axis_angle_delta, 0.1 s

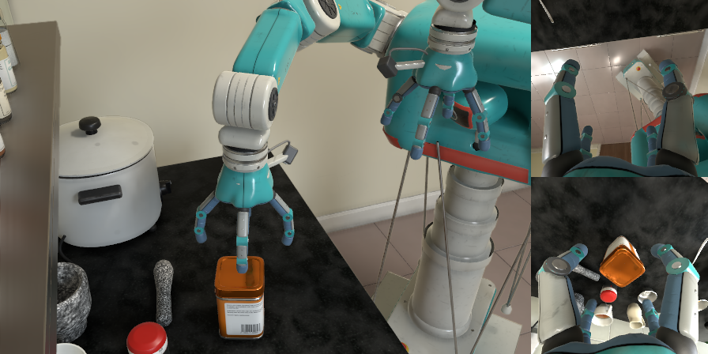R 650 -206 166, 5 -1 -100, 84 54 4, 110, tips 0 -62 123, 61 0 123, 0 62 123, -62 0 123. L 419 -23 290, 0 0 -100, 0 -100 0, 126, tips 0 73 123, 73 0 123, 0 -73 123, -73 0 123. Camera 1103 131 644, -70 -46 -55, -55 84 -1

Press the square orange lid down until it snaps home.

right position: -1.6 -0.2 2.2; rotation: 0.09 1.00 -0.01 0.1; gripper: 11.0; thumb: 0.0 0.0 0.0; index: 0.0 0.0 0.0; middle: 0.0 0.0 0.0; ring: 0.0 0.0 0.0
left position: 0.0 0.0 0.0; rotation: 0.06 -0.99 -0.09 0.1
